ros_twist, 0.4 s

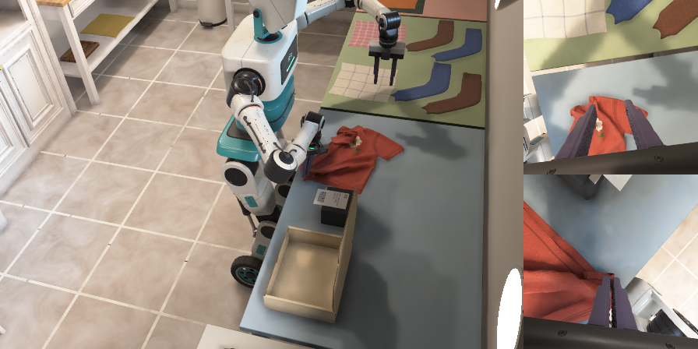R 244 -172 40, -14 0 -99, -85 -52 12, 4. L 462 218 233, 0 0 -100, 100 2 0, 49. Base. Camera 642 -1583 1452, -27 67 -69, 95 32 -7

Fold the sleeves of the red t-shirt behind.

right_twist: {linear: {x: -0.002, y: -0.001, z: -0.009}, angular: {x: 0.00, y: 0.00, z: -0.01}}
right_gripper: {position: 0.018}
left_twist: {linear: {x: 0.000, y: 0.000, z: 0.000}, angular: {x: 0.00, y: 0.00, z: 0.00}}
left_gripper: {position: 0.049}
cmd_vel: {linear: {x: 0.000, y: 0.000}, angular: {z: 0.000}}
